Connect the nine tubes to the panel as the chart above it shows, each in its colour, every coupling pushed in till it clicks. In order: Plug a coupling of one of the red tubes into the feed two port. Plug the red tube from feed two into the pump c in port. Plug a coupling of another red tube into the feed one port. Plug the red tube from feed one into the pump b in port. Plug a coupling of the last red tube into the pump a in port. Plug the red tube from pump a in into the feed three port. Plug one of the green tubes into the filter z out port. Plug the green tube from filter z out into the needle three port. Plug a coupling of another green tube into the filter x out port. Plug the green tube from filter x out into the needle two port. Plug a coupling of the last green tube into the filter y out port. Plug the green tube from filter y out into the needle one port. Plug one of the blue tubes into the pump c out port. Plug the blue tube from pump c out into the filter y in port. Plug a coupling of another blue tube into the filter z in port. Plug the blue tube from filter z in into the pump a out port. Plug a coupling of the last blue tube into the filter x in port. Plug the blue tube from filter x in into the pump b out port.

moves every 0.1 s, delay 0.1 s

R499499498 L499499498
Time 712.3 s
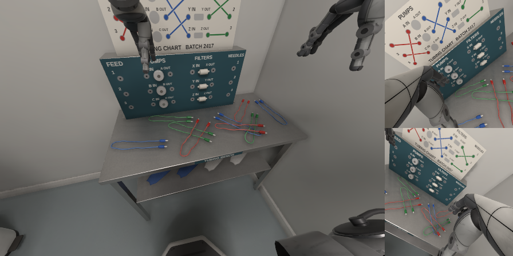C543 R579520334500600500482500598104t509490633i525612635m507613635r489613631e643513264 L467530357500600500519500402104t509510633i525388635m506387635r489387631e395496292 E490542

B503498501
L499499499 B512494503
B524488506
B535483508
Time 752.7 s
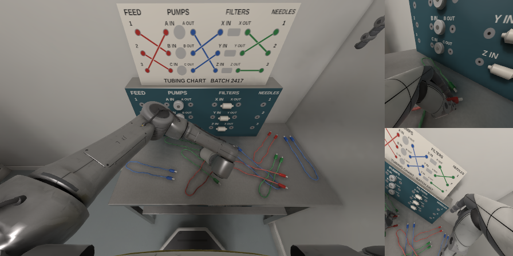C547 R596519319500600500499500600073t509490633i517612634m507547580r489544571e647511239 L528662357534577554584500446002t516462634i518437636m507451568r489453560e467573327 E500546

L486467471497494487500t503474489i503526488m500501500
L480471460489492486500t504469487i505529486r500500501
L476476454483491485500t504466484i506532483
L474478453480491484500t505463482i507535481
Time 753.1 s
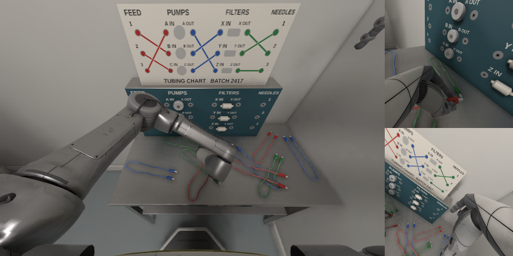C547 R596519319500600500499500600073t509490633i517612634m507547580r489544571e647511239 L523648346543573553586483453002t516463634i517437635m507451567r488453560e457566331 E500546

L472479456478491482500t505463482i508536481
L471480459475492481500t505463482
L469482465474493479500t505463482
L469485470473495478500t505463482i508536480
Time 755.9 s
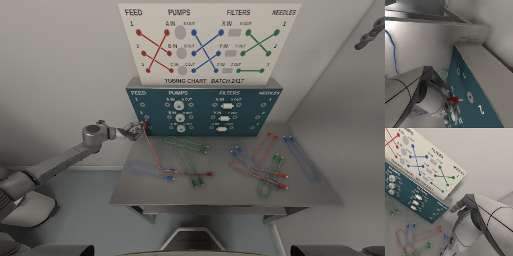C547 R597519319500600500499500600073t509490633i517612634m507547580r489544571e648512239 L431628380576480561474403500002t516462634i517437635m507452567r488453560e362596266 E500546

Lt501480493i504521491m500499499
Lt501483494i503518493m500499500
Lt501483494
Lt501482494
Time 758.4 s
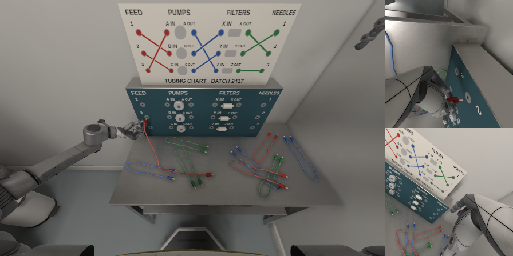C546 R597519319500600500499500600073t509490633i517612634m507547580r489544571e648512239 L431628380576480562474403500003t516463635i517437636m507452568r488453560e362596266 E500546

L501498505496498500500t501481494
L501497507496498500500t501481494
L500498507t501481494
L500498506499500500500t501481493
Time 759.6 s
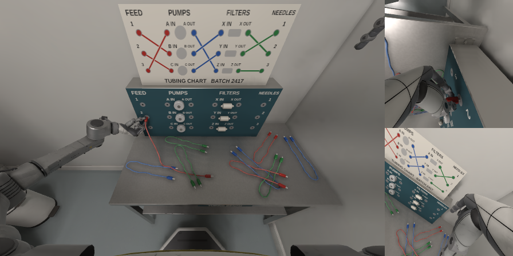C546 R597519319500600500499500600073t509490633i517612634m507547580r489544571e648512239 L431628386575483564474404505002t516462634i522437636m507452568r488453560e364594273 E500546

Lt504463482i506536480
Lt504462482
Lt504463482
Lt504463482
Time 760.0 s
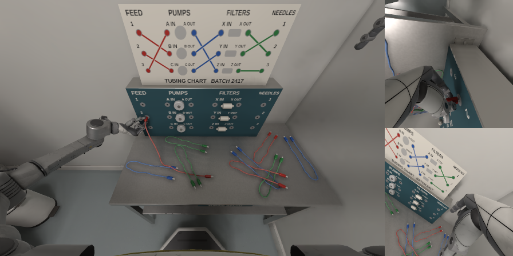C546 R597519319500600500499500600073t509490633i517612634m507547580r489544571e648512239 L431627387575483564474404505002t516463634i518438635m507452568r488453560e364594273 E500546

Lt504463482
Lt504463482
Lt505463482
Lt505463482
Lt505463482
Lt505463482
Lt505463482
Lt505463482
Lt505463482
Lt503475490i504525489
Lt501494498i501506498
Lt500501500i501500500
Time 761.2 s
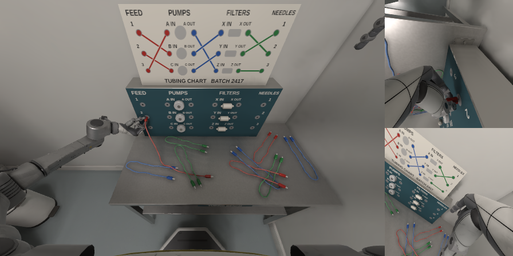C546 R597519319500600500499500600073t509490633i517612634m507547580r489544571e648512239 L431627387574483565474404504002t516463635i517438635m507452568r488453560e364594273 E500546

Li501499500
hold
Lt500500499i500499500
Lt500503500i500497500
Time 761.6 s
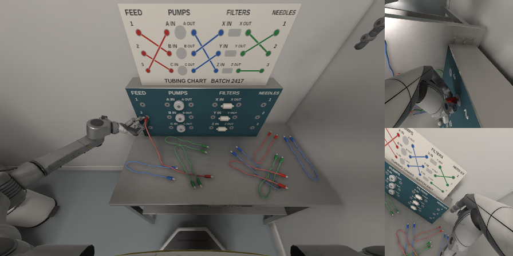C547 R597519319500600500499500600073t509490633i517612634m507547580r489544571e648512239 L431627387574483565474404505005t516465635i518435636m507452568r488453560e364594273 E500546

Lt499505499i499495499m500501505r500502504
Lt499504500r501503507
Lt500501500i499498500m500501508r501503507
L500499497r500501506
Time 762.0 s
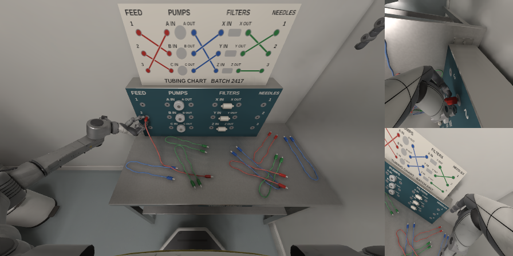C547 R597519319500600500499500600073t509490633i517612634m507547580r489544571e648512239 L431627387574483565474404505012t515469634i517430635m507453574r489456567e364594273 E500546

L500499492m499500505r500500504
L500499487t500499500i499501500
L501500485m500500502
L503500486m500500502r500500501
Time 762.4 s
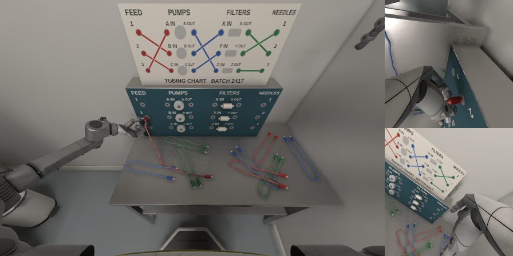C547 R597519319500600500499500600073t509490633i517612634m507547580r489544571e648512239 L431627383574483565474403505010t515468634i517430636m506453578r489456571e363594271 E500546

hold
L501499497
hold
hold
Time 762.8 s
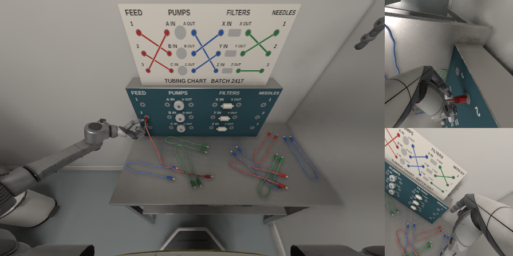C546 R597519319500600500499500600073t509490633i517612634m507547580r489544571e648512239 L432628381574483565474404505010t516468634i516431635m507453580r489456571e362594268 E500546

hold
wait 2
Lt500497500i500503500
Lt501495500i501505500
Li501505500
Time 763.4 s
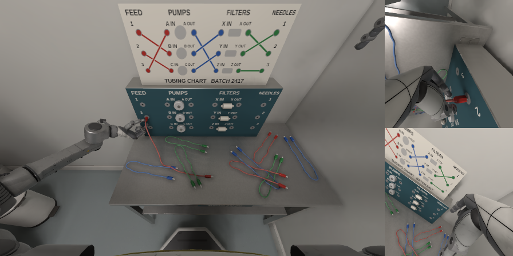C546 R597519319500600500499500600073t509490633i517612634m507547580r489544571e648512239 L432628381574483565474404505008t516466634i516432636m507453580r489456571e362594268 E500546

Lt501496500i501505500
Lt500496500i500505500
Lt500496500i500505500
Lt500496500i500505500
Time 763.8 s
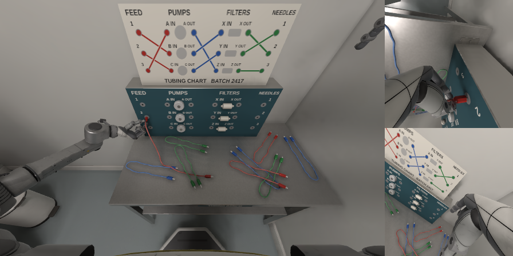C546 R597519319500600500499500600073t509490633i517612634m507547580r489544571e648512239 L432628381574483565474404505000t517461634i517439636m507453580r489456571e362594268 E500546

Lt501496500i501506500
Lt501494500i501507499
Lt501493499i501507498
Lt501491499i500503499
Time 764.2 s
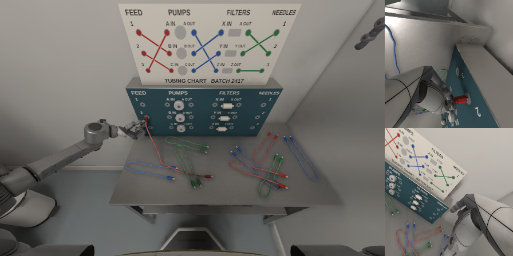C546 R597519319500600500499500600073t509490633i517612634m507547580r489544571e648512239 L432628381574483565474404505000t517460636i517441637m507453580r489456571e362594268 E500546

Lt502484495i503516495m500500499r500500499
Lt504471488i506530487m500500497r500500497
Lt506459478i509543476m500500496
L500499501t506458478r500500497
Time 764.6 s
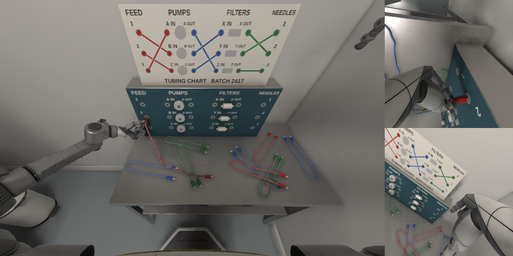C546 R597519319500600500499500600073t509490633i517612634m507547580r489544571e648512239 L432628381574483565474404505000t517459636i517442636m507453578r489456569e362594268 E500546

L500499502t506458478m500500497r500500497
L500498505t506458478m500500497r500500497
L500498508t506458478m500500497r500500497
L499498510t506458478m500500497r500499497
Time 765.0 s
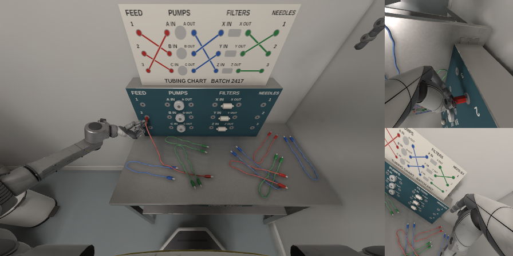C546 R597519319500600500499500600073t509490633i517612634m507547580r489544571e648512239 L432627382575483564474404505000t517459636i518442636m507453574r489456566e362594269 E500546

L499498511t506458478m500500497r500499497
L500498510t506458478m500500497r500499497
Lt506458478m500499497
L500498504t506458478r500499498
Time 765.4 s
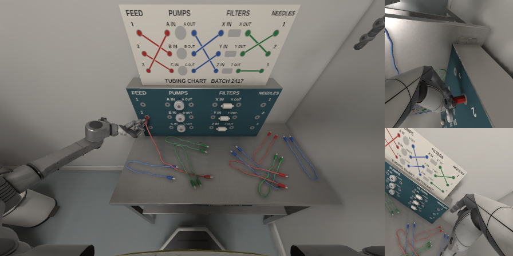C546 R597519319500600500499500600073t509490633i517612634m507547580r489544571e648511240 L431627384575483564474404505000t517459636i518442636m507453569r489455562e363594271 E500546

L500499499t506458478m500499498
L501499497t506458478r500499499
L501498498t506458478
Lt506458478r500499500
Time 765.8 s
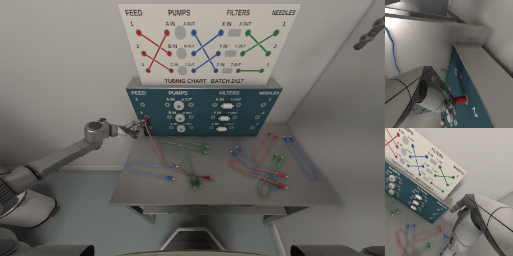C546 R597519319500600500499500600073t509490633i517612634m507547580r489544571e648511239 L431627382575483564474404505000t517459636i518442636m507452568r489454560e362594269 E500546

Lt506458478
Lt506458478
Lt506458478
Lt506458478
Lt506458478
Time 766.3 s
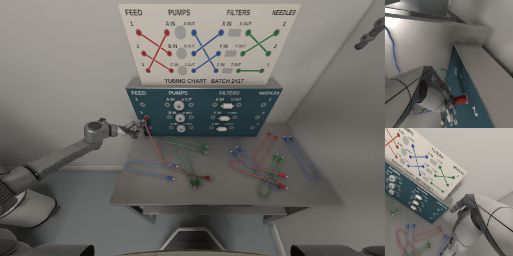C546 R597519319500600500499500600073t509490633i517612634m507547580r489544571e648512239 L431627382574483565474404505000t517459636i518442636m507452568r489453560e362594269 E500546

Lt506458478
Lt506458478
Lt506458478
Lt506458478
Lt506458478
Lt506458478
Lt506458478
Lt506458478
Lt506458478
Lt506458478
Lt506458478
Lt506458478
Lt506458478
Lt506458478
Lt506458478
Lt506458478
Lt506458478
Lt506458478
Lt506458478
Lt506458478
Lt506458478
Lt506458478
Lt506458478
Lt506458478
Lt506458478
Lt506458478
Lt506458478
Lt506458478
Lt506458478
Lt506458478
Lt506458478
Lt506458478
Lt506458478
Lt506458478
Lt506458478
Lt506458478
Lt506458478
Lt506458478
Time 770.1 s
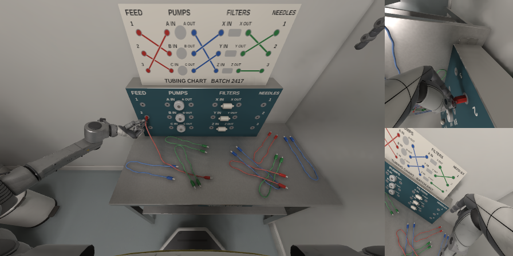C546 R597519319500600500499500600073t509490633i517612634m507547580r489544571e648512239 L431627382574483565474404504000t517459636i518442636m507452568r489453560e362594269 E500546

Lt506458478
Lt506458478
Lt506458478
Lt506458478
Lt506458478
Lt506458478
Lt506458478
Lt506458478
Lt506458478
Lt506458478
Lt506458478
Lt506458478
Lt506458478
Lt506458478
Lt506458478
Lt506458478
Lt506458478
Lt506458478
Lt506458478
Lt506458478
Lt506458478
Lt506458478
Lt506458478
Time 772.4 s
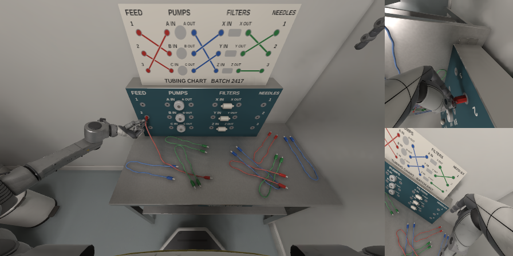C546 R597519319500600500499500600073t509490633i517612634m507547580r489544571e648512239 L431627382574483565474404504000t517459636i518442636m507452568r489453560e362594269 E500546

Lt506458478
Lt506458478
Lt506458478
Lt506458478
Lt506458478
Lt506458478
Lt506458478
Lt506458478
Lt506458478
Lt506458478
Lt506458478
Lt506458478
Lt506458478
Lt506458478
Lt506458478
Lt506458478
Lt506458478
Lt506458478
Lt506458478
Lt506458478
Lt506458478
Lt506458478
Lt506458478
Lt506458478
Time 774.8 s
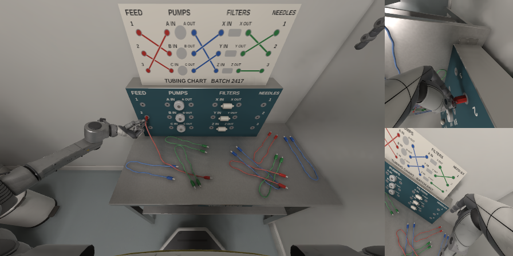C546 R597519319500600500499500600073t509490633i517612634m507547580r489544571e648512239 L431627382574483565474404504000t517459636i518442636m507452568r489453560e362594269 E500546

Lt506458478
Lt506458478
Lt506458478
Lt506458478
Lt506458478
Lt506458478
Lt506458478
Lt506458478
Lt506458478
Lt506458478
Lt506458478
Lt506458478
Lt506458478
Lt506458478
Lt505463481i508536480m500500501r500501501
Lt502482491i503516492m500501505r500502505
Lt499505498i499491500m500502508r500501506
Lt498513499i499484499m500501507r500503508
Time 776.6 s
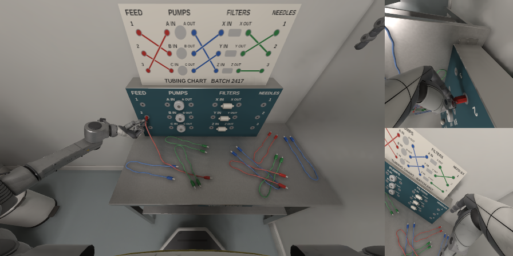C546 R597519319500600500499500600073t509490633i517612634m507547580r489544571e648512239 L431627382574483565474404504000t517459635i517442636m507452569r489454562e362594269 E500546

Lt498515500i499483499r500502507
Lt498510500i499489499m500500502
Lt499503500i499498500m500500502
Lm500500502
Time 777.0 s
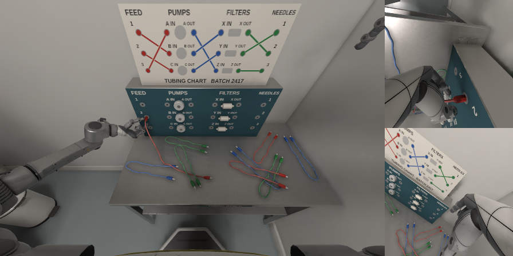C547 R597519319500600500499500600073t509490633i517612634m507547580r489544571e648512239 L431627382574483565474404505018t515473634i517425635m507453576r489457571e362594269 E500546

L499500498t500499500m500500502
L497500496i500501500m500500502
L495501491m500499502
L492502486e494497489
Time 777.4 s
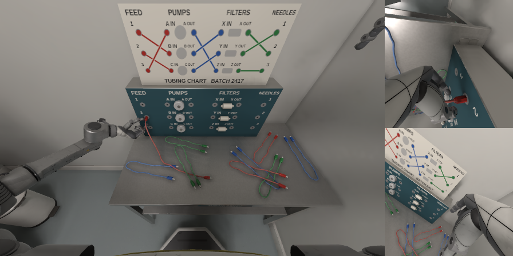C547 R597519319500600500499500600073t509490633i517612634m507547580r489544571e648512239 L430627381574483565474404505017t515473634i516426635m507454579r489457572e362594268 E500546

L489502480
L488502475
L489502475
L492501480
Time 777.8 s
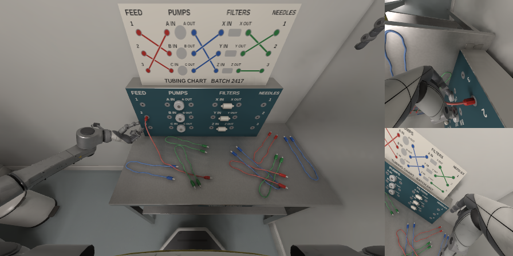C546 R597519319500600500499500600073t509490633i517612634m507547580r489544571e648512239 L426629373574483565474403505017t515473634i516426635m507453580r489457572e358592261 E500546

L495500488
hold
hold
hold
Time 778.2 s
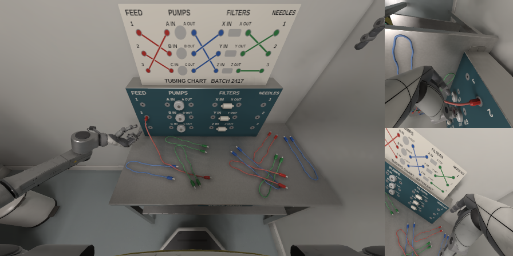C546 R597519319500600500499500600073t509490633i517612634m507547580r489544571e648512239 L424629369574483565474403505017t515473634i516426635m507453580r489457572e357591256 E500546

hold
hold
Lt500501501i500499501
Lt498509502i499489502
Lt496522502i499478502
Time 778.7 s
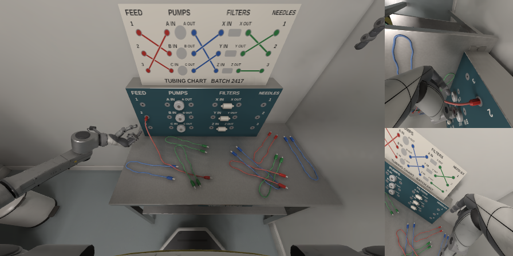C546 R597519319500600500499500600073t509490633i517612634m507547580r489544571e648512239 L424629369574483565474404505018t515473634i516425636m507453580r489457572e357592256 E500546

Lt495530499i500469498
Lt496527497i501475497
hold
Lt499507498
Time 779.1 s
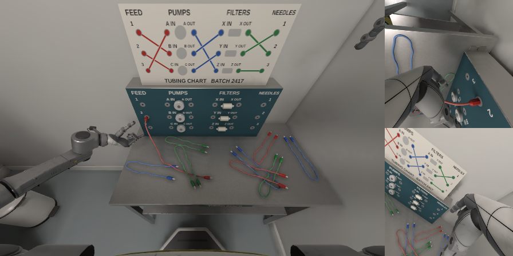C546 R597519319500600500499500600073t509490633i517612634m507547580r489544571e648512239 L424629369574483565474404505068t509506634i516390635m507453580r489457572e357592256 E500546

Li500499500
hold
hold
hold
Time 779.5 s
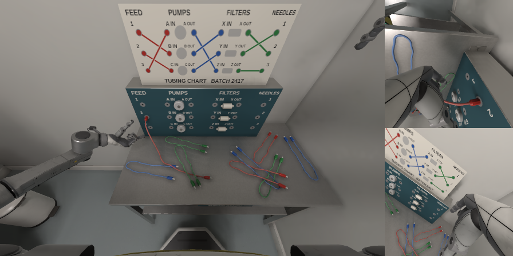C546 R597519319500600500499500600073t509490633i517612634m507547580r489544571e648512239 L424629369574483565474404505073t509510633i516389635m507453580r489457572e357592256 E500546

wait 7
L505497492503503502500t500497501i500501501
L512493483506507505500t501493501i500505501
L521489471510513509500t502490501i500508501
L529485462514518512500t502489500i500509500
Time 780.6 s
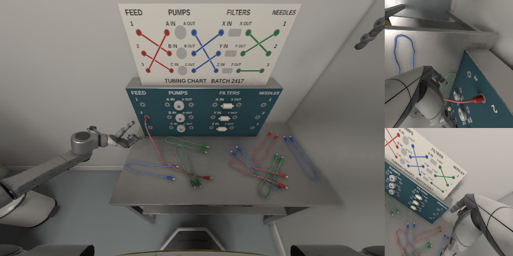C547 R597519319500600500499500600073t509490633i517612634m507547580r489544571e648512239 L428627364579483558479402501066t510505634i516393635m507453580r489457572e355590254 E500546

L535485458517522513500t502490500i500509500
L538489459519523514500t502490497i500509498
L539494464520524514500t502490493i500510494
L540498468521523514500t503490490i500510491
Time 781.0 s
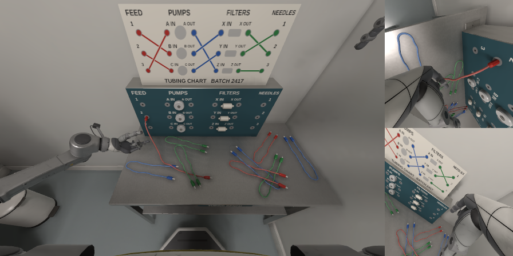C546 R597519319500600500499500600073t509490633i517612634m507547580r489544571e648512239 L444623347595490528496402480045t512490632i516406634m507453580r489457572e354586253 E500546

L541501471523523514500t502491491i500510490e503499515
L542502472524522514500t502491495i500509494
L542504474524521514500t502492498i501509497
L543506475524520513500i500504500
